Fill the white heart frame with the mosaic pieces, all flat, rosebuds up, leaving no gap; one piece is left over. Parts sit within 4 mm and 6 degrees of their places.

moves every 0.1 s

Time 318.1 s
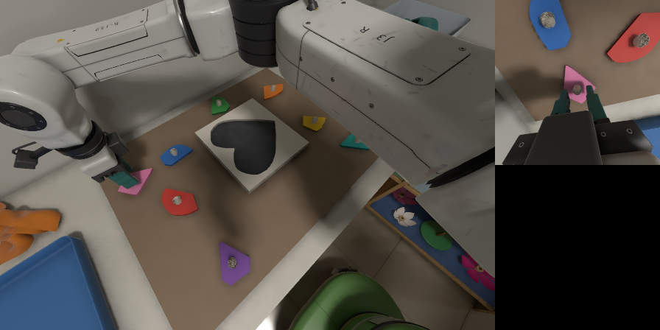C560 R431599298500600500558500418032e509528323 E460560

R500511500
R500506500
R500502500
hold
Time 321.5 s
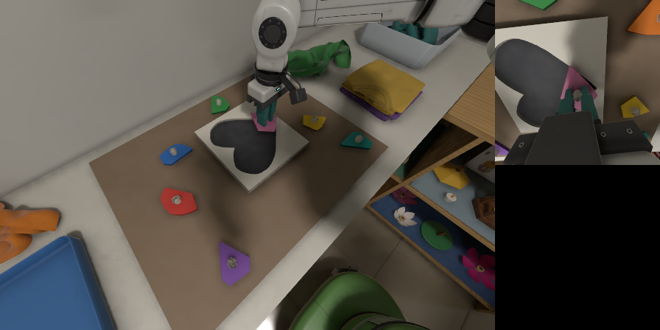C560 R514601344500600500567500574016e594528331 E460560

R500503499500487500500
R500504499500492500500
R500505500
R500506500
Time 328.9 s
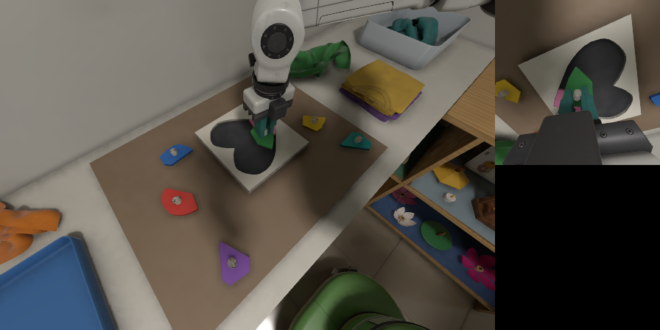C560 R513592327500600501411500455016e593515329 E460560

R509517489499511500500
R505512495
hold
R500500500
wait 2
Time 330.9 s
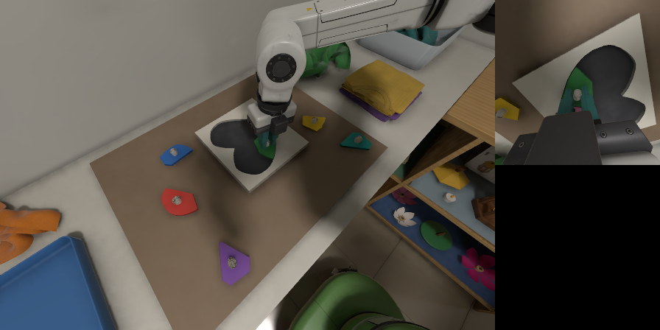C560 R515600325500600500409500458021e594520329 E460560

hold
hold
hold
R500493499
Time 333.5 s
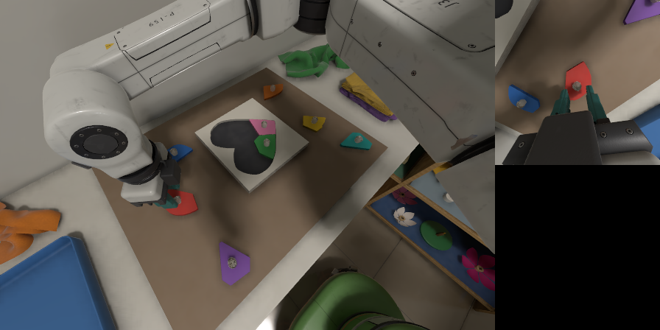C560 R461594285500600501509501400032e528520331 E460560

R500504500
R500511500
R500516500
R501517500
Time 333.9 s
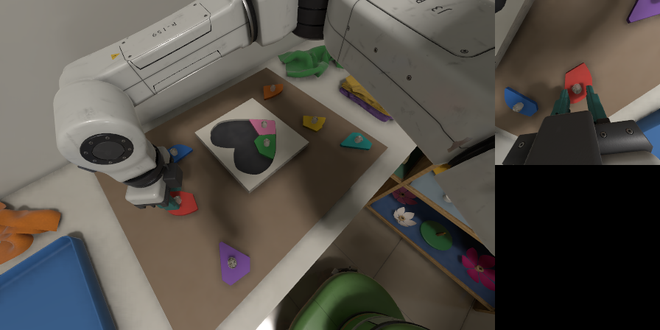C560 R461598285500600500509500400032e527523331 E460560

R501514500500500500468
R500509500
hold
R500501500
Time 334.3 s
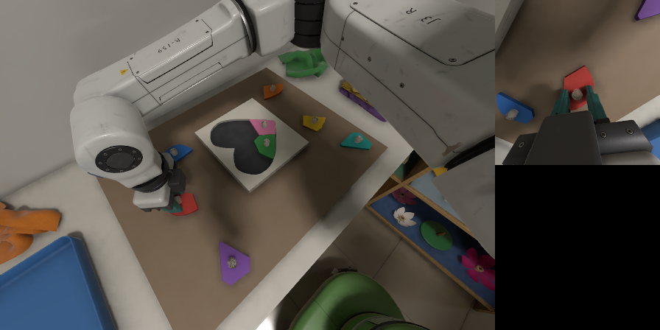C560 R461603286500600500509500400032e527525331 E460560

hold
hold
hold
hold
hold
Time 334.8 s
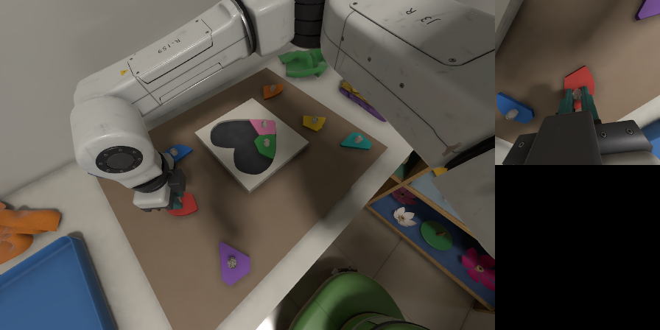C560 R461603286500600500509501400016e527525331 E460560

R501488501
R504476502500499500500
R515469508500495500500e519485505
R527472514500490500500
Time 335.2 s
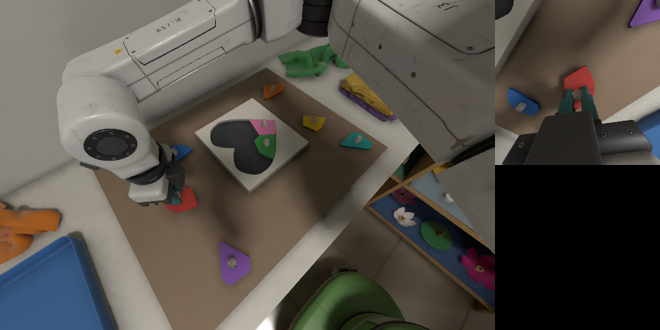C560 R463595287500600501512501401016e530521332 E460560

R538481521499485499500
R543490523500482499500
R546497524500481499500
R546499524500481500500
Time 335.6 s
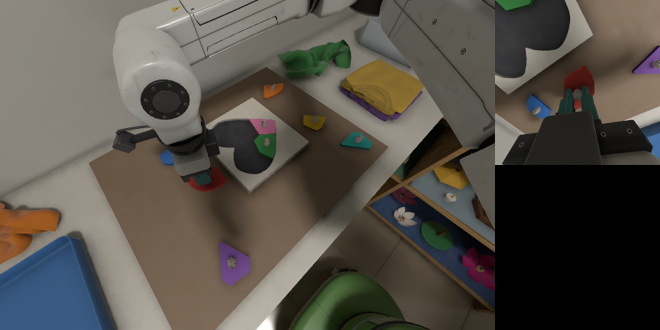C560 R480594298500600501535501407016e551521338 E460560

R546501525500482500500
R545501525500483499500
R543505523500485499500
R537509520500488499500
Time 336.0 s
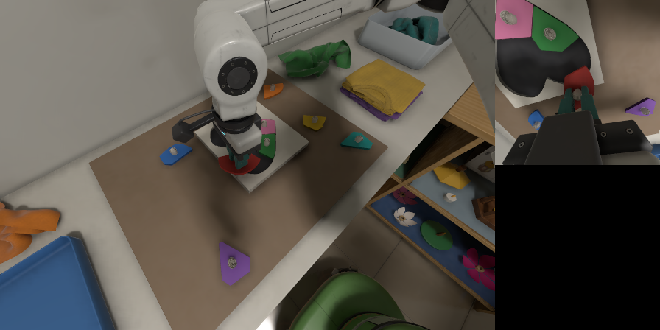C560 R499595309500600500557500418016e575521337 E460560

R525515513500493500500
R512516506
R504511502
hold
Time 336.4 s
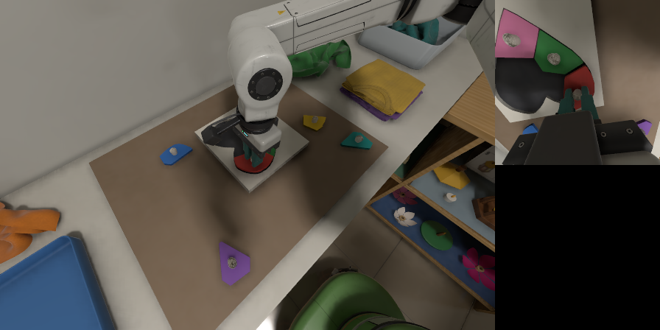C560 R506601312500600500562500422016e583523335 E460560

hold
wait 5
R500501501
R500503501500499500500
R500505500
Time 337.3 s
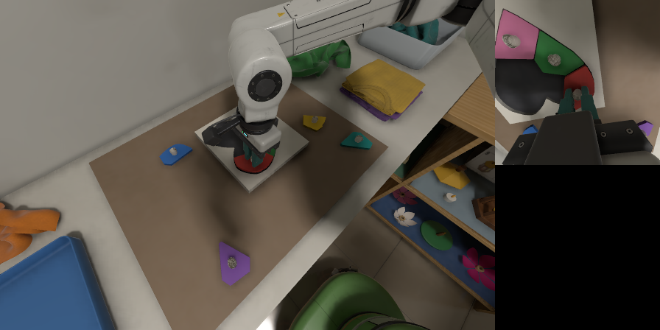C560 R506602313500600500562500422016e583524335 E460560

R500506500
R500506500
R500505500
R500503499
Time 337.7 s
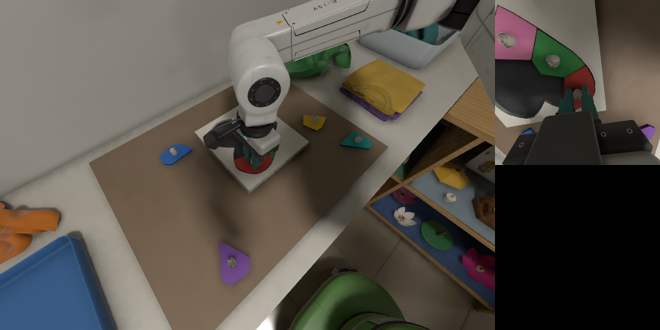C560 R506604313500600500563500422016e582525336 E460560

hold
hold
R500500500
R500500500500500500515
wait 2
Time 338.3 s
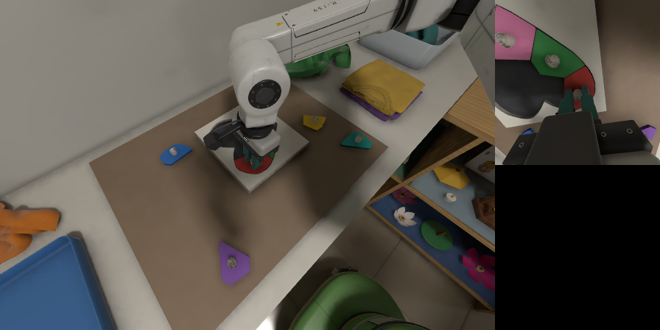C560 R505604313500600501562501422017e582526336 E460560

hold
hold
hold
R500498500
R502487501500499500500
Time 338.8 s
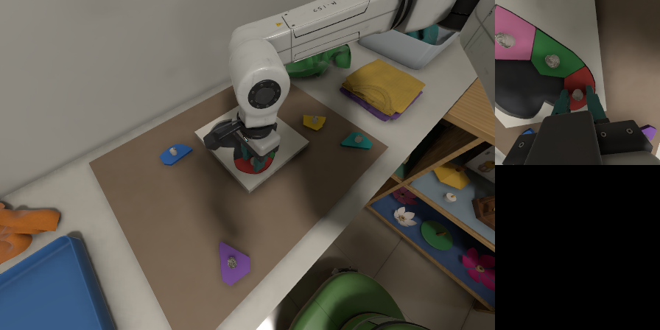C560 R505604313500600500563501422031e582525336 E460560

R506476505500497500500
R519474516500490499500
R532480527499481499500
R541489533499473500500
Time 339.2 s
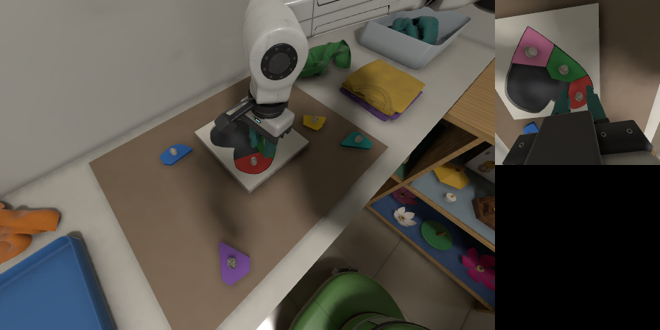C560 R513595319500600500573500432031e592519332 E460560

R543496535500468500500
R544500536500466500500
R544500536500465500500
R544500536500465500500
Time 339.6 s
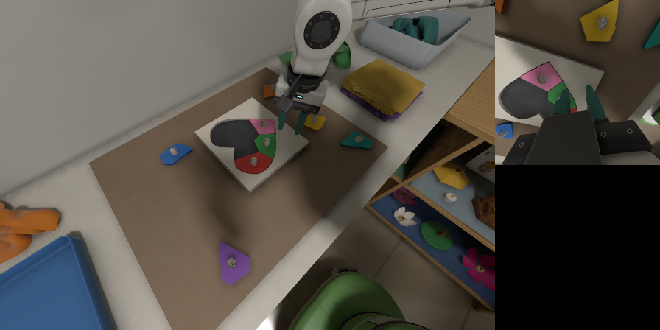C560 R531594334499600500596500472031e611519321 E460560

R543500535500467499500
R541502534500471499500
R537505531501477500500
R527510522501486500500
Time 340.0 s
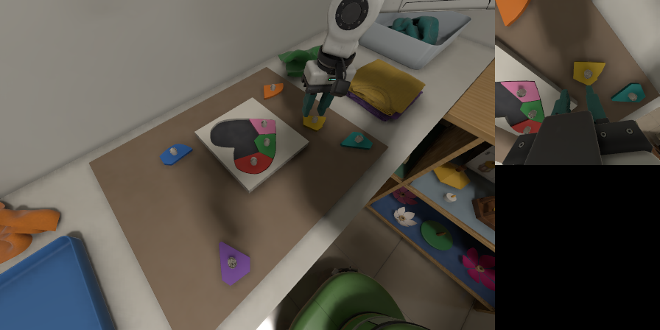C560 R547595348500600500599500513031e621520313 E460560

R516513512
R506509505
R502504502
hold
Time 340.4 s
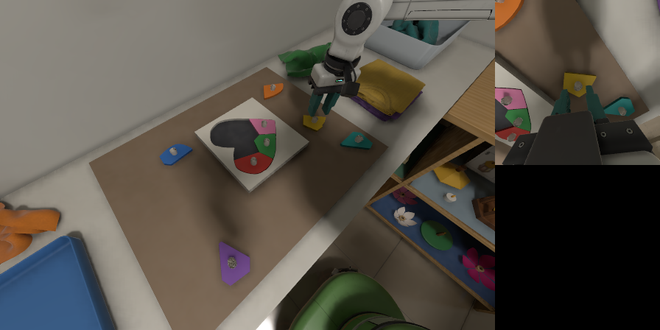C560 R552599351500600500598500518031e622523312 E460560

hold
hold
R500507500
R500514500
